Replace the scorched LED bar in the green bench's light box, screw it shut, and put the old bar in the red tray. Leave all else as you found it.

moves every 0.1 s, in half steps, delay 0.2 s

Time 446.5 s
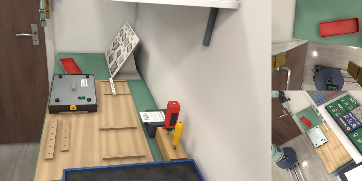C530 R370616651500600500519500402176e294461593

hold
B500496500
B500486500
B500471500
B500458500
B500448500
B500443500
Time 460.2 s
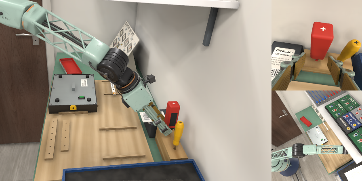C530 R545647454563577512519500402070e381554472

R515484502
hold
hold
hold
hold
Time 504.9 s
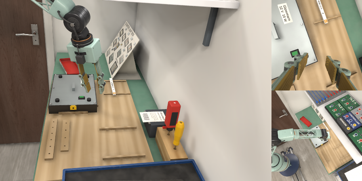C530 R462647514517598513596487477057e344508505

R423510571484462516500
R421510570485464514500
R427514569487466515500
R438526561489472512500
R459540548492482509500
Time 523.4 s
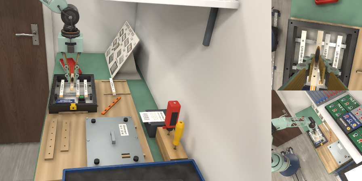C530 R434657554500600500598500519015e341508531

R595504540
R595502540
R596502538
R596504538
R582514533
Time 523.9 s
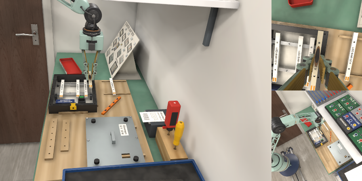C530 R458657564498600499598502519015e359525538

R558530524
R532534513
hold
R502504501
hold
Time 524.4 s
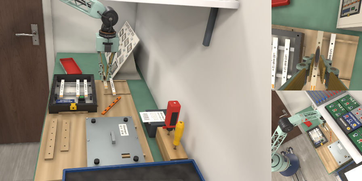C530 R474662570498600500598502519015e368536541

hold
R503526499
R504546500
R504554500
R500534500
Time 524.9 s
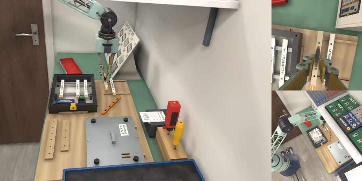C530 R474665570500600500598500519015e369538541

R500514500
hold
hold
R500504500500500500513
hold
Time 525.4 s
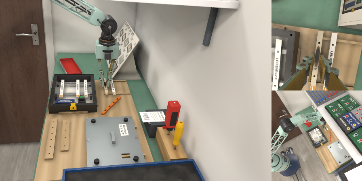C530 R474671570500600500598500519015e370539542

hold
hold
R506488501
R517470503
R535466506
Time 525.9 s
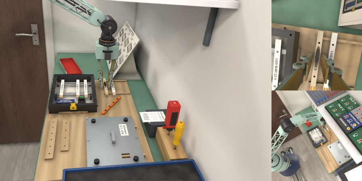C530 R474672570500600500598500519028e370539542

R554486510
R552514509
R529530505
R506526501
R500516500
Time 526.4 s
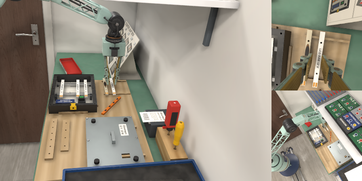C530 R484669572499600500598501519028e377549543

hold
hold
hold
R500500500500500500472
hold
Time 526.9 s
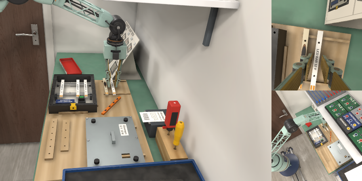C530 R485671572500600500598500519028e377549543

hold
hold
hold
hold
R497486498
R491460495
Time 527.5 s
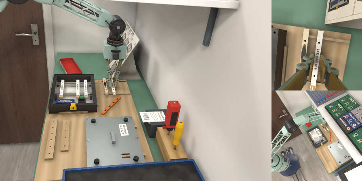C530 R485671572500600500598500519015e377549543

R471442481
R444442466499500502500
R417458455500500504500
R402472458
R397488462
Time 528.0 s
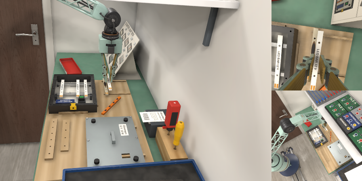C530 R474660566500600500598499519015e367534538

R394494468
R394498468
R392498468
R393498469
R393498469
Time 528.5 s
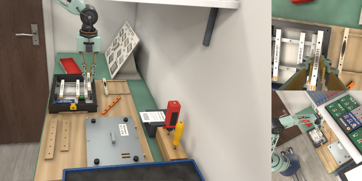C530 R447658557501600500598499519015e347513532

R414512474
R447536484
R478544494
R494528499
hold
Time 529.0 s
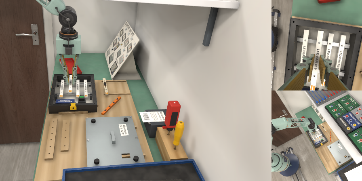C530 R428664552499600500598501519015e339506530

hold
hold
R500506500
R500514500499500497500
R500518500
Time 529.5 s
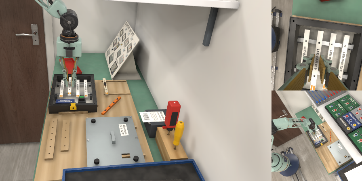C530 R428665551498600500598502519015e340507530

R500516500
R500512500
R500510500
hold
hold
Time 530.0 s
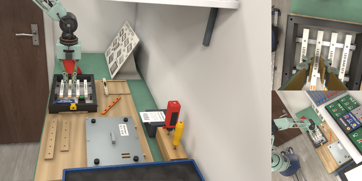C530 R428668551499600500598501519015e341508530

R500506500499500502511
hold
hold
R500500500
R500480500
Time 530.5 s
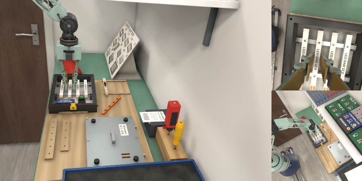C530 R428669551499600499598501519026e342508531

R503452499
R522440490501508498500
R557454473500520500500
R586478457502528501500
R600494449502534501500
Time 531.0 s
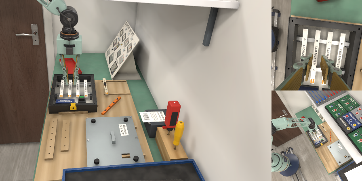C530 R433659549500600499599500512026e340506528

R603500448500536500500
R607504450498536499500
R606504447498536496500
R606504447498536495500
R606506447500534496500
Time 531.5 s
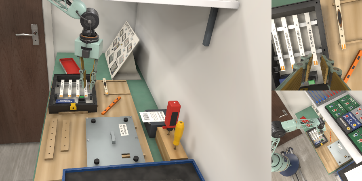C530 R459658536498600500598502481026e357520522

R605510449500530496500
R596520453498522495500
R580528465498512495500
R555528476
R526516487
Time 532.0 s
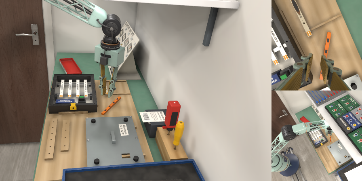C530 R484661524498600501591502459026e374538516

hold
hold
hold
R500526500
R500550500
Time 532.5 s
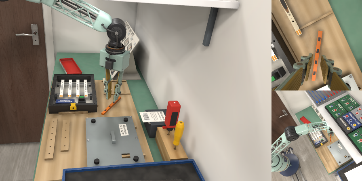C530 R487663523500600500591500459026e376540515

R502556501
R500536500
R500514500
hold
hold
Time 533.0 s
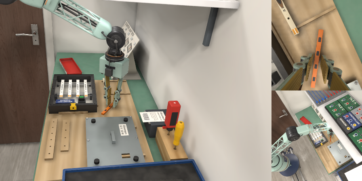C530 R488673523500600500591500459026e378544515

hold
R500500500500500500474
hold
hold
hold
hold
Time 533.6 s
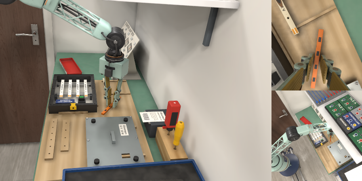C530 R487673523500600500591500459013e378544515

hold
R500496500
R500474500
R497448501500502500500
R487432502500508500500
R475434504500514500500
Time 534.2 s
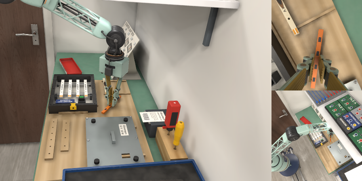C530 R487668523500600500591500459013e376541515

R455460507499524502500
R439484509499532502500
R433500508501536503500
R431498509501538503500
R431498509501538503500
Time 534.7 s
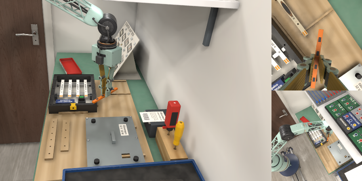C530 R475659525502600500579499439013e365528516

R432498510501536503500
R432498510501536503500
R432498510501536503500
R431500512501536503500
R430500511500538504500
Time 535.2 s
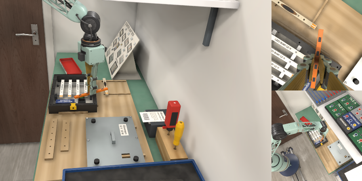C530 R457659527502600500554499416013e353516517

R431498509501538503500
R435500509501536503500
R446510506501528503500
R462520506500520504500
R478516502500510504500
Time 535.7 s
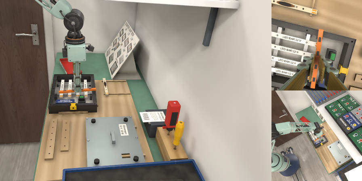C530 R440659530503600500524499403013e342507518

R495504502501504503500
hold
R500500500
R500502500
R500508500
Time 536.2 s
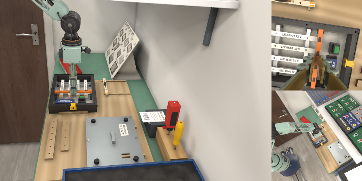C530 R437661530501600500519500402013e342507518

R500516500
R500522500
R500522500
R500520500
R500518500
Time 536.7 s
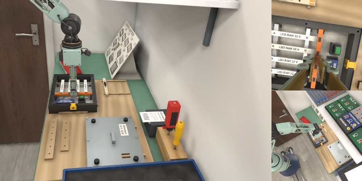C530 R438665530501600500519500402013e344509519

R500518500
R500522500
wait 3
R500510500
R500500500
R500498500
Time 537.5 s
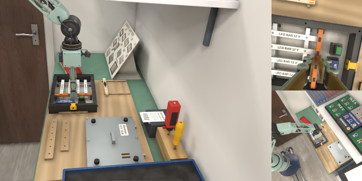C530 R437666530501600500519500402013e344509519

hold
hold
hold
R500500500
R500504500
hold
hold
R500504500500500500521
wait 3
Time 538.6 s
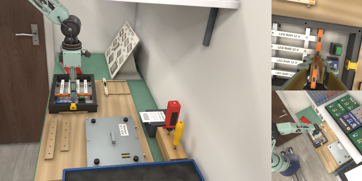C530 R437666530501600500519500402013e345509519

hold
hold
R503484499500498500500
R505454496500496500500
R515442478500488500500
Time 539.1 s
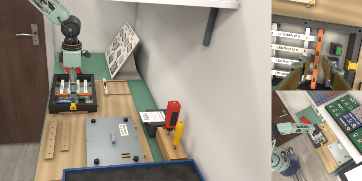C530 R437666530501600500519500402034e344509519

R533460454500474500500
R547488437500464500500
R550500432499460502500
R550500432500460500500
R552502433500460500500
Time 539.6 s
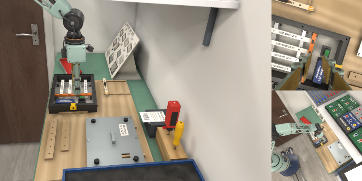C530 R445657520501600500539500408034e346509512

R550502432498460499500
R552504433498462499500
R550502432497462498500
R550500432498460496500
R547502433499460497500
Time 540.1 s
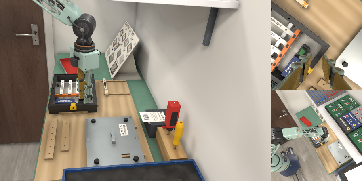C530 R458657503499600501569501428034e355518503

R550502432499462497500
R549502434499462497500
R549500434498460496500
R550502432497460498500
R551502435497462498500
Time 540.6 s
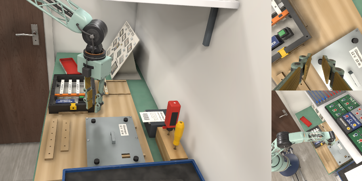C530 R471657485499600502590501457034e364527494

R549504434499462497500
R549500434499462497500
R550500432499462497500
R551504435497460498500
R546508439498464496500
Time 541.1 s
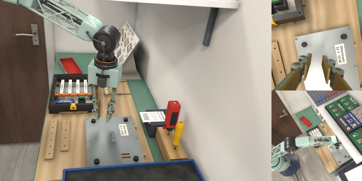C530 R484657467499600501600501492034e374540484

R540514449499470497500
R526514466499480497500
R512510484
R502502497
hold
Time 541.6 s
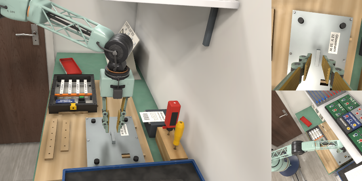C530 R494659455499600501598501519034e381552478

hold
hold
hold
R500498500
hold
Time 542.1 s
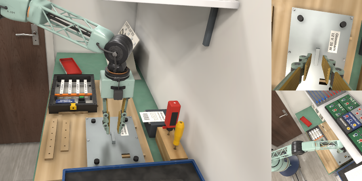C530 R494659454500600500598500519034e380551478

R500498500
hold
hold
R500526500
R502550501
R502556501
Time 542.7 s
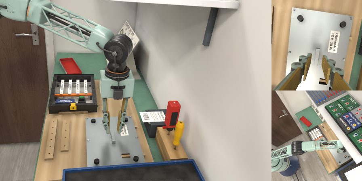C530 R494659455500600500598500519034e380551478

R500536500
R500516500
hold
hold
hold
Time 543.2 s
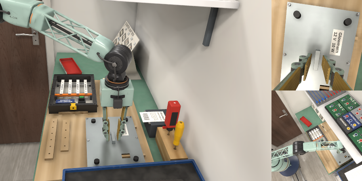C530 R494669455500600500598500519034e382554478

R500500500500500500466
hold
hold
hold
hold
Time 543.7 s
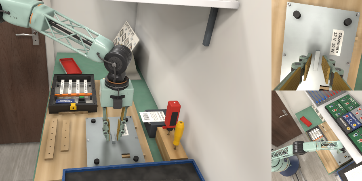C530 R494669455500600500598500519021e382554478

hold
R500496500
R500474500
R498446503
R487424518
R474424538
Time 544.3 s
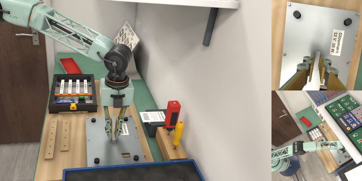C530 R494664455500600500598500519013e381552478

R457450563
R444474583
R438494593
R436492592
R437492591
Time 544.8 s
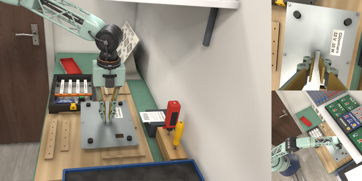C530 R482655472502600499598498518013e370534489

R437494591
R437494591
R439494592
R439494592
R439494592
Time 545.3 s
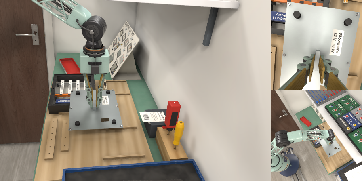C530 R466654496502600499598498518013e358520501

R438494593
R439496592
R437496591
R437494591
R436494592
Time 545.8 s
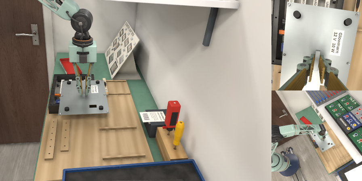C530 R450654520502600499598499518013e347510514

R441496588
R452506572
R467516550
R482512527
hold
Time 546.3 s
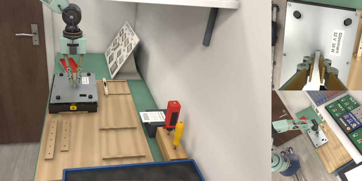C530 R436656540501600499598499518013e339505524

hold
hold
hold
hold
R500502500
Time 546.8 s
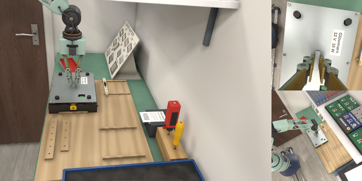C530 R435657541500600500598500519013e339506524

R501508498
R501510498
R500506500
R500502500
R500500500
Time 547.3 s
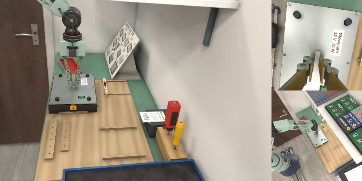C530 R435660541500600500598500519013e341506524

R500500500
R500502500
R500502500
hold
hold
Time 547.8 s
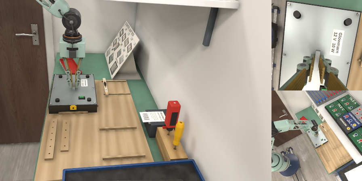C530 R435661541500600500598500519013e341507524

hold
R500502500500500500540
R500502500500500500540
R500502500500500500540
R500502500500500500540
R500500500500500500538
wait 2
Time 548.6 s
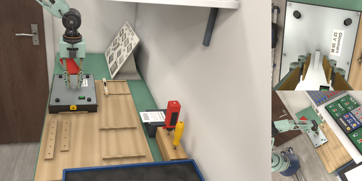C530 R435661541500600500598500519053e341507524

hold
R498494499
R500466500
R505438496500502500500
R526426478504510498500
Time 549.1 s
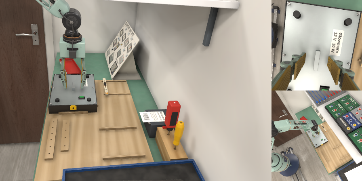C530 R435660541500600500598500519070e340506524

R551440455510522494500
R572462438514530492500
R581478431517534491500
R586490429515534490500
R585490427516534488500
